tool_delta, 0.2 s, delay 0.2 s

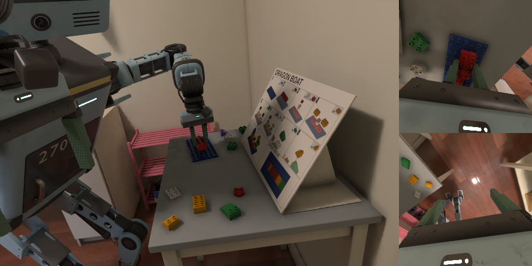R -201 141 239, 0 100 0, -32 0 -95, 110. L -52 373 805, -1 100 0, -97 -1 -24, 30. Base. Camera 423, -6 39 92, 99 15 0

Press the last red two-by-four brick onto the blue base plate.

R500500500 L493496507500499505486 B500500500
